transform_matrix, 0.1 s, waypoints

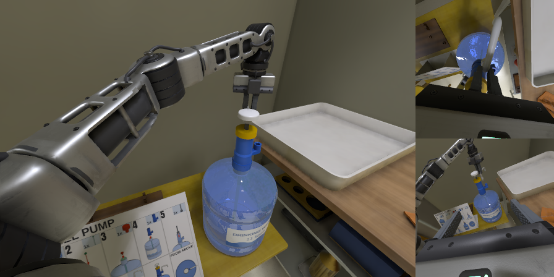R 321 -217 1153, 52 79 -33, 81 -58 -11, 110. L 593 221 1051, -1 0 -100, 47 -89 0, 12. Base. Head 34 32. Camera 114 51 1266, 70 48 -53, 57 -82 0
right matrix: 0.274 0.809 0.520 0.321 0.213 -0.579 0.787 -0.217 0.938 -0.105 -0.330 1.153; gripper: 0.110
left matrix: 0.885 0.466 -0.007 0.593 0.465 -0.885 -0.004 0.221 -0.008 0.000 -1.000 1.051; gripper: 0.012
base: 0.000 0.000 0.000
head: 0.602 0.561

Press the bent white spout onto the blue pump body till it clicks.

right matrix: 0.274 0.809 0.520 0.322 0.212 -0.578 0.788 -0.216 0.938 -0.105 -0.330 1.154
left matrix: 0.970 0.243 -0.007 0.579 0.243 -0.970 -0.001 0.171 -0.007 -0.001 -1.000 1.053; gripper: 0.010
head: 0.599 0.561
